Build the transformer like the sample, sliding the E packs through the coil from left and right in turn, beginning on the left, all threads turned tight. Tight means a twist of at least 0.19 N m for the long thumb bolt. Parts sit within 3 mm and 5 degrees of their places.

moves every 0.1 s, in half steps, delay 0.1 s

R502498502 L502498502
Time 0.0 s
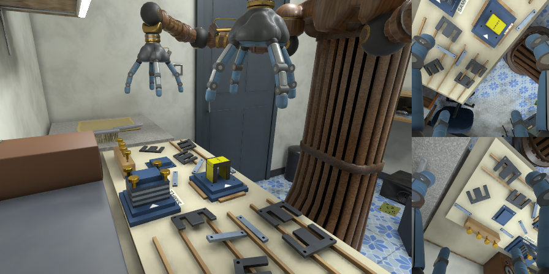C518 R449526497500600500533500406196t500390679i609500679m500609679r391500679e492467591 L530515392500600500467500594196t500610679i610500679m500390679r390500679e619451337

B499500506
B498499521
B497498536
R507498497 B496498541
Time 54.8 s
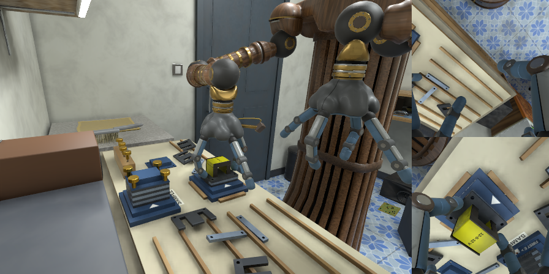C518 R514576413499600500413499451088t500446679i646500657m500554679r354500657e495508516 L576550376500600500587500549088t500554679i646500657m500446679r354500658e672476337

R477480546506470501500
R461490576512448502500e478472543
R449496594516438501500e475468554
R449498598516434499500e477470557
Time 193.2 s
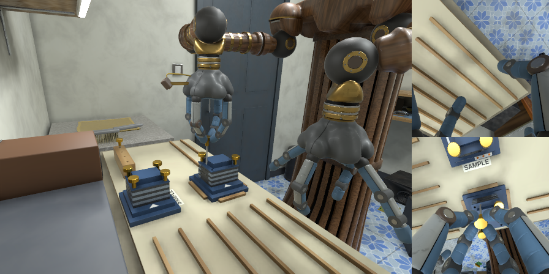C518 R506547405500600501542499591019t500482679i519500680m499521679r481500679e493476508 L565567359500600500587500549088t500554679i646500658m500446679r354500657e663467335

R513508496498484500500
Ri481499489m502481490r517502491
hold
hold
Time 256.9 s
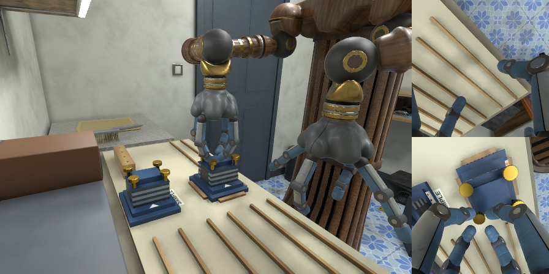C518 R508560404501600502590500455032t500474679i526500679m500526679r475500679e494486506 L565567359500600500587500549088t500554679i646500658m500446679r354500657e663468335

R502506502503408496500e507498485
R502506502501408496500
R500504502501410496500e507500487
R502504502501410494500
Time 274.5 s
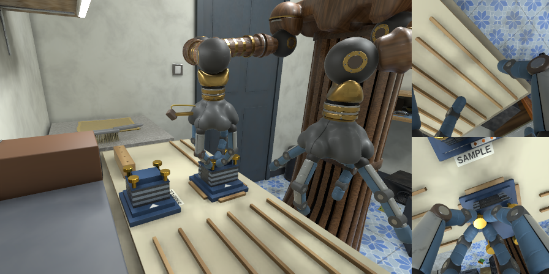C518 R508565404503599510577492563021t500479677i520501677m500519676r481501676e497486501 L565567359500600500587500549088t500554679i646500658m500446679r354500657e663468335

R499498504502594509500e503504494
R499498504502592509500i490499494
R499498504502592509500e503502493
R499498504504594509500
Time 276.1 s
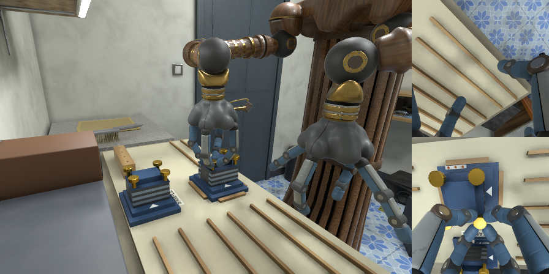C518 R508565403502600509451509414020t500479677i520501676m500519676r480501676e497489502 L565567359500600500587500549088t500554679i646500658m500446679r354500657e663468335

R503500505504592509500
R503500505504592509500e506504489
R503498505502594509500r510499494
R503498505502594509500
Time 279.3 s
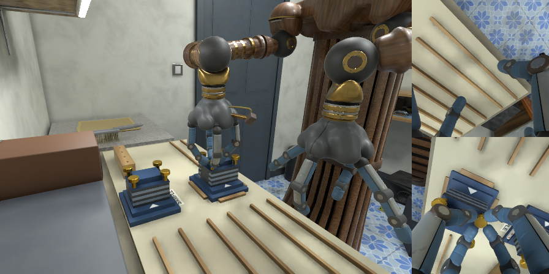C518 R508564404502599510405505470023t500479677i521501677m500521677r479501677e497489501 L565567359500600500587500549088t500554679i646500658m500446679r354500657e663468335

R502498502496408491500e503498494
R502498502496408491500r501501499
R502498502498408491500i497499498e503494493
R501500504498408491500i498499499r502501499
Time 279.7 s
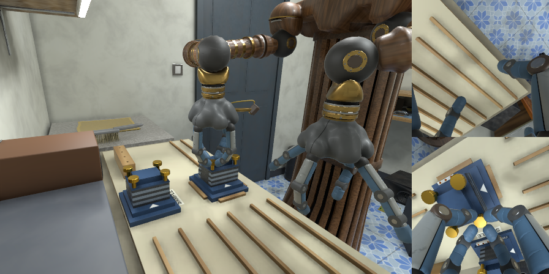C518 R508564404503600509448509415022t500479677i521501676m500520676r479501676e497488501 L565567359500600500587500549088t500554679i646500658m500446679r354500657e663468335

R501498504498408491500t500500499e503498493
R501498504498408491500i498500499m501497499
R502500502498408491500e504494491
R501500504498408491500
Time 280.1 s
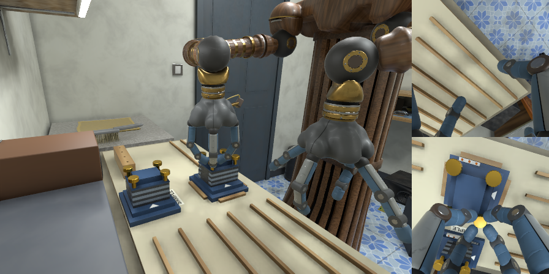C518 R508564403503599510525509403022t500479676i520501676m500520676r479501676e497487501 L565567359500600500587500549088t500554679i646500658m500446679r354500657e663468335

R501498504498406491500r503501499
R501498504498406491500t500501500e503496493
R501498504498408491500i498500500
R502498502498408491500t500501501r503501499
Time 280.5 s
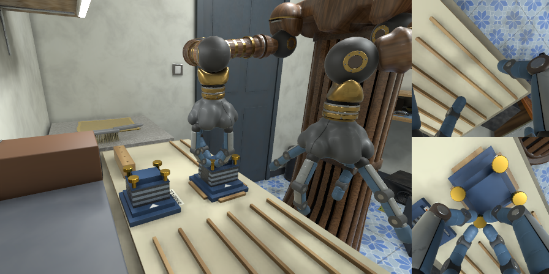C518 R508564404503599510577504436022t500479676i520501676m500520677r479501676e497486501 L565567359500600500587500549088t500554679i646500658m500446679r354500657e663468335

R502500502498408491500e505502495
R501500504496408491500i499500500
R501500504496408491500e501496494
R502500502498408491500
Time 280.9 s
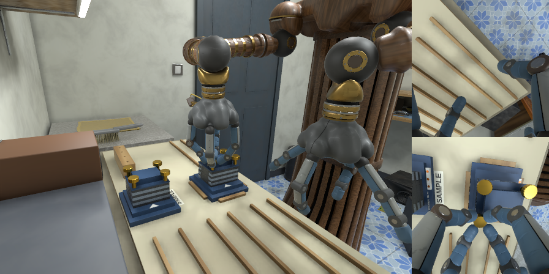C518 R508564404503599510600497502022t500479677i520501676m501520677r479501677e497486501 L565567359500600500587500549088t500554679i646500658m500446679r354500657e663468335

R502498502498408491500t500501499i499500499
R501500504498408491500e503498494
R501500504496406491500
R502498502496406491500t500501499e503500494
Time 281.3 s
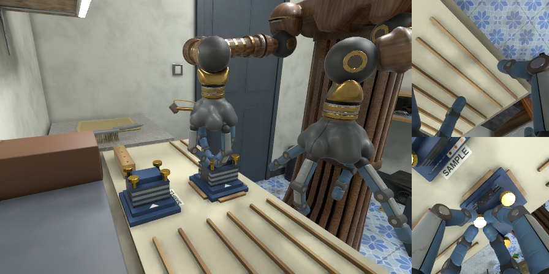C518 R508564404503599510568491573022t500479677i520501676m501520677r480501677e497485501 L565567359500600500587500549088t500554679i646500658m500446679r354500657e663468335

R500500502498408491500
R500500502498408491500e503496493
R502502502497426493500t500499501i500498501m500498500r502499500
R502504502499462496500t500503499i494498498m499493497r507498497
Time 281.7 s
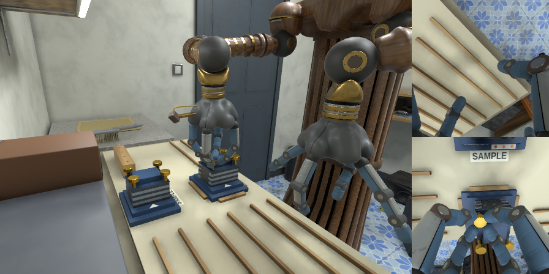C518 R508564404503599510514490598022t500479676i521502676m501520676r480502676e497485501 L565567359500600500587500549088t500554679i646500658m500446679r354500657e663468335

R500506502498492498500t500508496i487498493m500487493r513499493
R500504502500506500500m500487493
R502504502499526504500
R502502502501560506500i488499494
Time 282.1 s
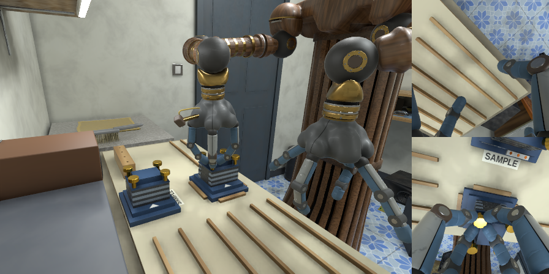C518 R508564404503599510508490599020t500480676i520501676m500519676r481501676e497485501 L565567359500600500587500549088t500554679i646500658m500446679r354500657e663468335

R500502502502584509500e505506495
R500502502502594509500
R500502502502596511500e503500494
R500502502502596511500
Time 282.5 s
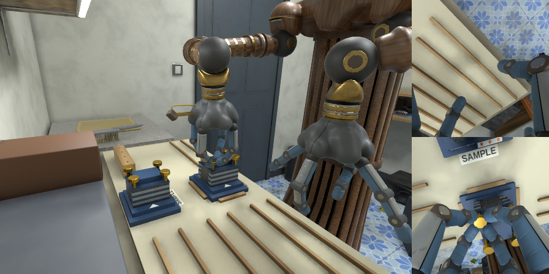C518 R508564404503599510571491570020t500480676i521501677m501519676r482501676e497486501 L565567359500600500587500549088t500554679i646500658m500446679r354500657e663468335

R500502502502596509500e503504494
R499502504502596509500
R499502504504596511500i487501492m498488494r510499495
R499502504504596511500e505506493
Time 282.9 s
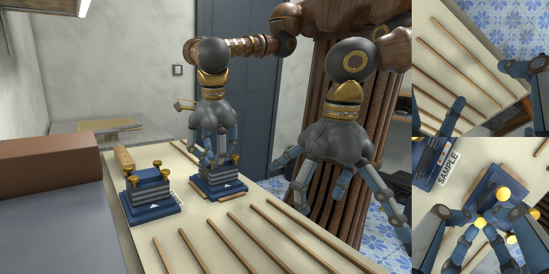C518 R508564403503599510600496506020t500479676i521501677m501518676r482501675e497487501 L565567359500600500587500549088t500554679i646500658m500446679r354500657e663468335

R499502504502596509500
R499502504502596509500e503502494
R499502504504596509500i487501493m498490495
R501502504504596511500
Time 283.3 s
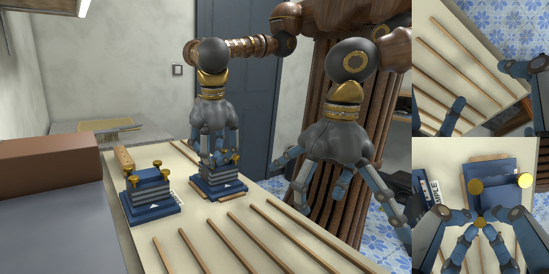C518 R508564403503600509579503439020t500479677i521501676m501518675r482500675e497487501 L565567359500600500587500549088t500554679i646500658m500446679r354500657e663468335

R501502506504596511500e503502494
R501502506502596509500
R501502506502594509500
R501502506504594509500e506504491
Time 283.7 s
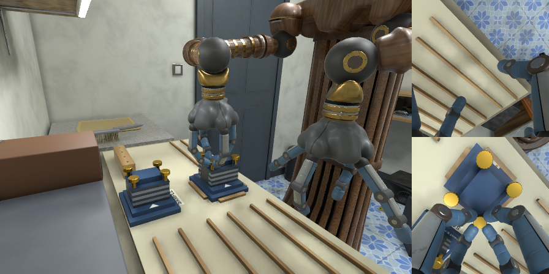C518 R508564403503600509520508402020t500479677i520501676m500518675r481500676e497488502 L565567359500600500587500549088t500554679i646500658m500446679r354500657e663468335

R503502505504596509500
R503502505504596509500m500491496r510501495
R503502505503596507500e505510493
R503502505502596509500
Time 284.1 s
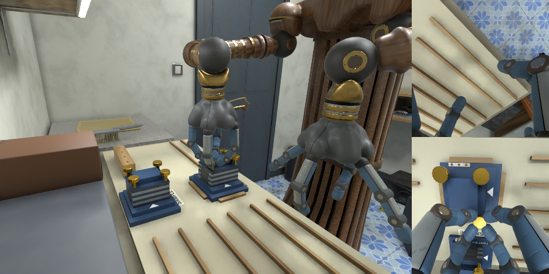C518 R507564403502600509459509409020t500479677i520501676m500518675r481500676e497489501 L565567359500600500587500549088t500554679i646500658m500446679r354500657e663468335

R503502505502596509500e503504494
R503502505502596509500
R503502505505596507500t500509495i489500494m501491496r512502494
R503502505505594507500e506506491
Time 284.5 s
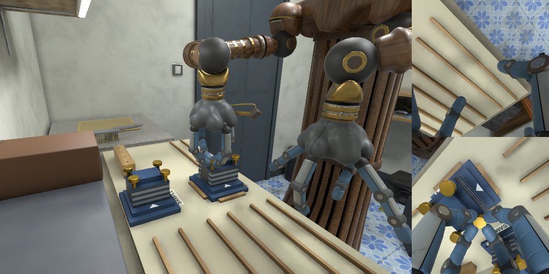C518 R507564404503600509405505468020t500479677i520501676m500518676r481500676e497490501 L565567359500600500587500549088t500554679i646500658m500446679r354500657e663468335

R504502503502594509500
R504502503502596509500
R504502503502596509500e505508493
R504502503502596509500i490499495r513501493
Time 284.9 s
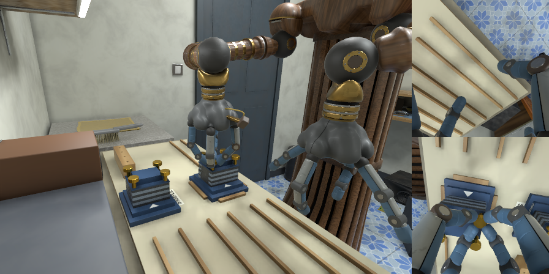C518 R507564404503600510404500529020t500480676i519502675m500519676r480501676e497491501 L565567359500600500587500549088t500554679i646500658m500446679r354500657e663468335

R504502503502596509500
R502502502502596509500e505510493
R502502502502584509500t500507496m501489494
R502502502501548504500
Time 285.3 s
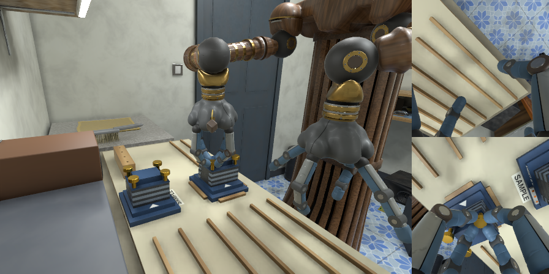C518 R508564404503599510446493584020t500480676i520502676m500519676r481501676e498493501 L565567359500600500587500549088t500554679i646500658m500446679r354500657e663468335

hold
hold
hold
R502500502500498500500t500506497m500489495r511500494
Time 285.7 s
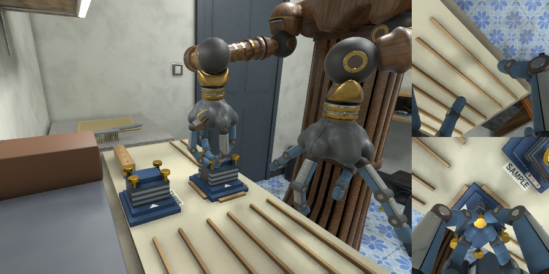C518 R508564404503599510457492590020t500480676i520502676m500519676r481501676e498493501 L565567359500600500587500549088t500554679i646500658m500446679r354500657e663468335

R502498502500496500500t500503499i495499498m500495498r505500498
R502498502500494500500t500499500i501500500m500501500r500501500
R502496502498486500500r500501500
R502494502499458496500e501488494
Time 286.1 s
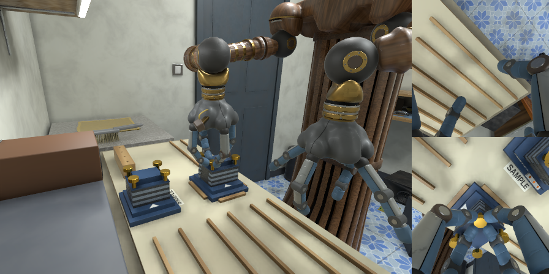C518 R508564404503599510452492588022t500479676i521502676m500521677r480501677e498493501 L565567359500600500587500549088t500554679i646500658m500446679r354500657e663468335

R500494502500428492500i499499499m500499499r501500499
R502494502498412491500
R502496502498408489500t500501499m501498499e503492493
R502496502498410489500t500501500i498500500
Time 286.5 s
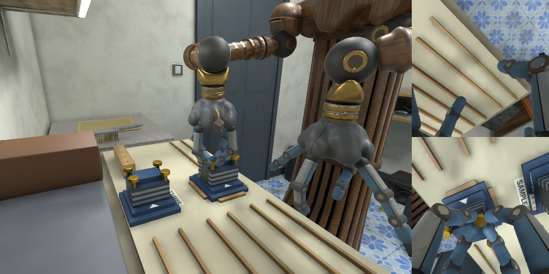C518 R508564404503599511409498542022t500479676i522502676m500521677r480501676e498491501 L565567359500600500587500549088t500554679i646500658m500446679r354500657e663468335

R502496502498410489500
R502496502498408489500t500501500m501498500e504492491
R502496502498408489500
R502496502498422491500
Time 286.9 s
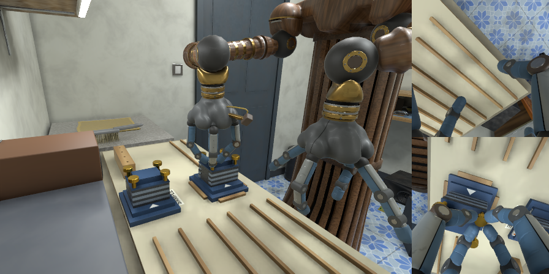C518 R508563403503599511402505482021t500480676i521502676m500520677r480501676e498489500 L565567359500600500587500549088t500554679i646500658m500446679r354500657e663468335

R502498502499456496500
Rm500498499
Ri500499500
hold
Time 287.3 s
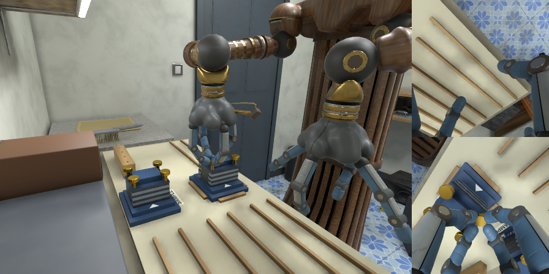C518 R508563403503599511411508455020t500480676i520502676m500520677r480501676e498489500 L565567359500600500587500549088t500554679i646500658m500446679r354500657e663468335

hold
R501504506
R501508506t500497503i503498503m500503502r498499503
R501510506t500502503i505498503m500504502r503499503
R501510506t500497501i501499500m499500500r499499500
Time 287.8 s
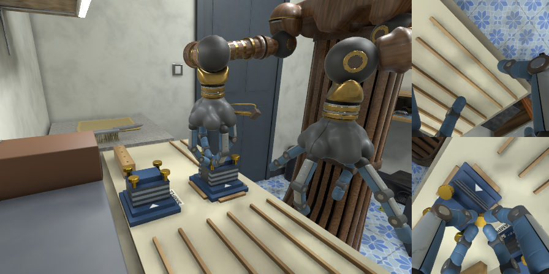C518 R508564404503599511411508455023t500478678i522501678m501521678r479501678e498490500 L565567359500600500587500549088t500554679i646500658m500446679r354500657e663468335

R499502504500504500500t500503497i492500495m499491495r507500494
R500502502500512500500t500508494i484500491m500484491r513500491e503496493
R502500502501542504500i484500492m500484492r513500492
R502496502502572509500t500505497i489501494m500489494r509500495
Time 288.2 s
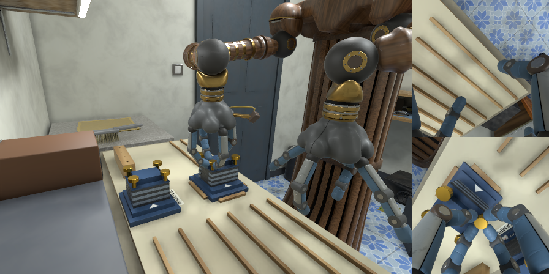C518 R507565404504599512407508463020t500480676i521499677m500519676r482500676e498490500 L565567359500600500587500549088t500554679i646500658m500446679r354500657e663468335

R502496502502586511500t500506497i488502495r510500495e505508495
R502498502502590511500t500508496i486502493m500487493r512500493
R502498502502590511500t500509495i484502491m500485491r515500491e503502494
R500498502502582511500t500509495i483501491m501483491r516500491
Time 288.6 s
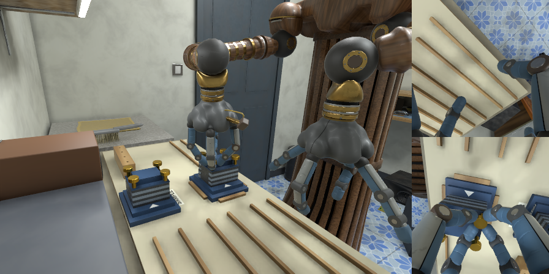C518 R508565404504599511404501528020t500480676i521499677m499519677r481500676e498492501 L565567359500600500587500549088t500554679i646500658m500446679r354500657e663468335

R500496502503550507500m501483490
R499496504502518502500i484501491
hold
hold
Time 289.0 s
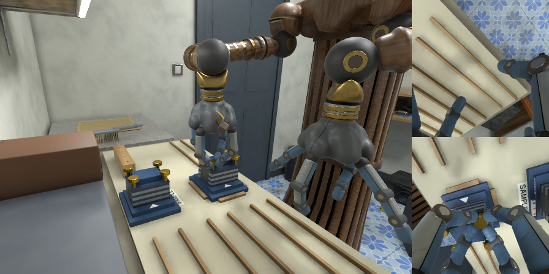C518 R508565404504599512417497556019t500480676i520499677m499519677r482500676e498492501 L565567359500600500587500549088t500554679i646500658m500446679r354500657e663468335

R500498502499520504500
R500498502501538504500
R499498504501528504500
hold
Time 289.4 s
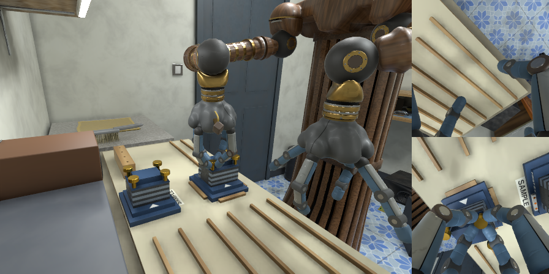C518 R508565404504599511428495569019t500480676i520500677m499519677r482500676e498493501 L565567359500600500587500549088t500554679i646500658m500446679r354500657e663468335

hold
R499496504500496500500t500506497i488501493m501487492r512500493e504494491
R499494504500494500500t500502499i496500498m500495498r504500498e504492491
R500492502500492500500t500499500i501500500m500501500r499500500e504494491
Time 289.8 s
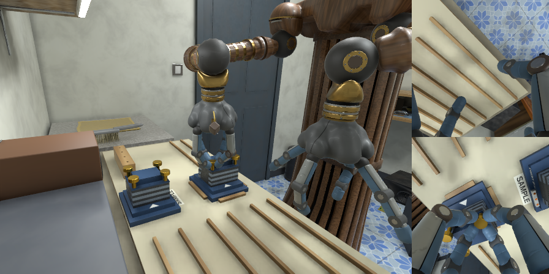C518 R508565404503599511428495569020t500480676i521500677m500519677r481500676e498492501 L565567359500600500587500549088t500554679i646500658m500446679r354500657e663468335

R500492502500484498500e504494491
R499492504499454496500e503496493
R499494504498424491500e503496493
R501498504498410489500
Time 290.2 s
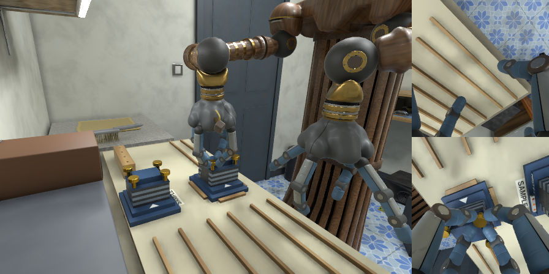C518 R507564404503599511413497549023t500478677i522500677m499520677r479500677e498491501 L565567359500600500587500549088t500554679i646500658m500446679r354500657e663468335

R502498502496406489500t500502499e503496493
R502498502496406489500
R501498504496406489500t500502499i498499500e502492492
R501500504498424491500t500495503i499500502m501498502r500500503
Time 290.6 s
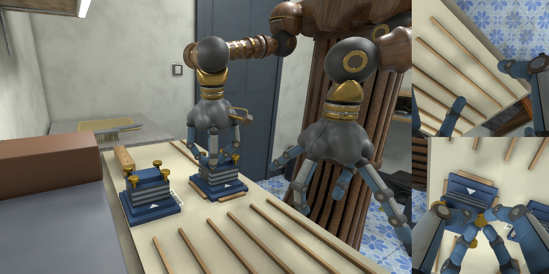C518 R507564404503599511402506479022t500479676i522500677m499521677r480500676e498490501 L565567359500600500587500549088t500554679i646500658m500446679r354500657e663468335

R500502502499462496500t500497502i501500500m501500500r498500501
R502506502t500503499i492500496m501492496r506500497
R501504504500504500500t500511494i484500490m500484490r515500490
R501500504502524502500t500512494i482500490m500482490r517500490
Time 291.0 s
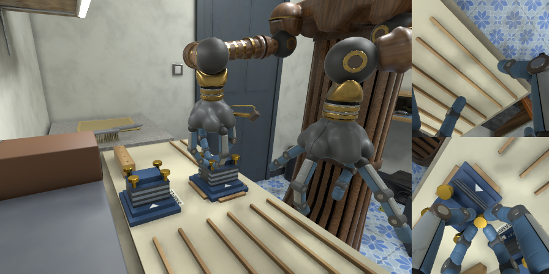C518 R507565404504599511411508455021t500478677i521500677m500519677r481500677e498490501 L565567359500600500587500549088t500554679i646500658m500446679r354500657e663468335

R503498505503558507500e505504493
R503498505502582511500m500484491
R502498502502588511500t500509495m500484490e503502494
R502498502502588511500i484501491
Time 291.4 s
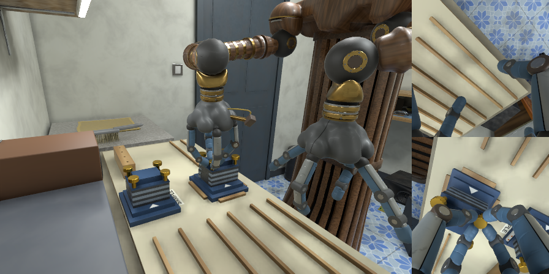C518 R507565404503599511400503500019t500480676i520499676m500518677r482500676e498491501 L565567359500600500587500549088t500554679i646500658m500446679r354500657e663468335

R502498502504588511500
R502498502502572509500e506506491
R500498502501538504500
hold
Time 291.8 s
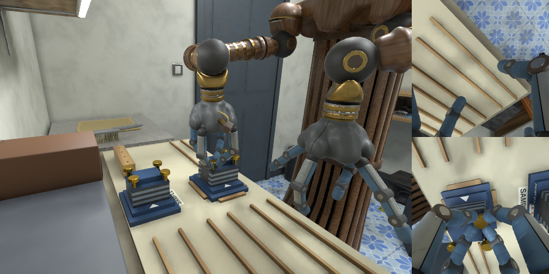C518 R508565404503599511416497554019t500480676i520500676m500519677r481500676e498492501 L565567359500600500587500549088t500554679i646500658m500446679r354500657e663468335

hold
hold
R500498502501520504500
R500498502501538506500
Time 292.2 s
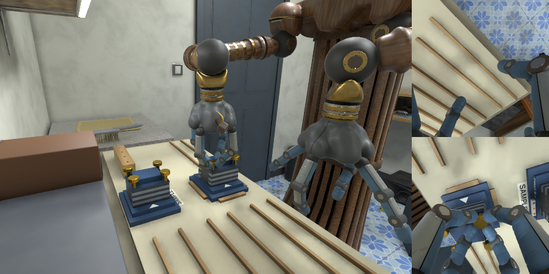C518 R508565404504599511418497558019t500480676i520500676m500519677r481500676e498492501 L565567359500600500587500549088t500554679i646500658m500446679r354500657e663468335

R500498502501528504500
hold
Rt500507496i484502491m500482489
hold
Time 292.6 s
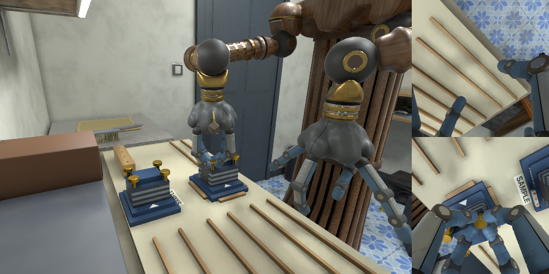C518 R508565404503599511429495570019t500480676i520500676m500519677r481501676e498493501 L565567359500600500587500549088t500554679i646500658m500446679r354500657e663468335

Rt500506497i488502493m500486492r512499493
R499496504500496500500t500502499i496500498m500495498r504500498
R499494504500492500500t500499500i501500500m500501500r499500500
R499494504500492500500
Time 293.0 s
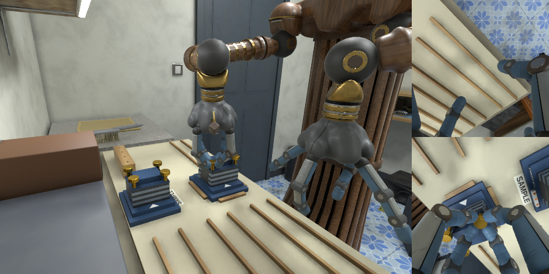C518 R508565404503599511427495568021t500479676i521500676m499520677r480500677e498493501 L565567359500600500587500549088t500554679i646500658m500446679r354500657e663468335

R500492502500486498500e504490491
R502494502499454496500e504490491
R502496502498422491500t500502499
R501498504496410489500r502501499e501494494
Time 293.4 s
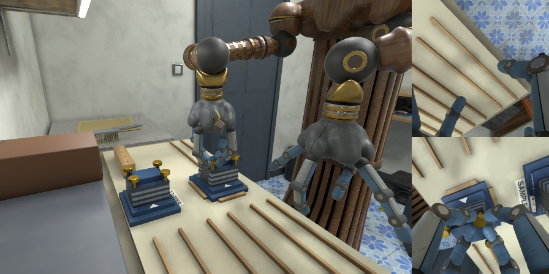C518 R507564404503599511412497548023t500478676i522500676m499520677r479500677e498491500 L565567359500600500587500549088t500554679i646500658m500446679r354500657e663468335

R501498504496408489500t500502499
R501496504496406489500
R502496502498406489500t500502499i498499499m501499499e506496491
R502500502498424491500t500495503i504499503m501503502r500499503
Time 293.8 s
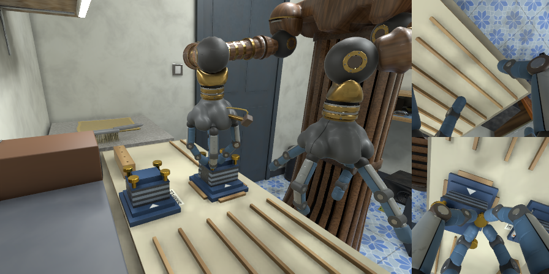C518 R507564404504599511402506479022t500479676i522501677m499521677r480501676e498490500 L565567359500600500587500549088t500554679i646500658m500446679r354500657e663468335

R502504502499462496500t500494503i504499502r505499503
R501506504t500498501i500499500m500499500r499499500
R502502502500504500500t500508496i488500494m500488494r509500493
R502500502500524502500t500513494i481500491m500481490r515500489e501496494
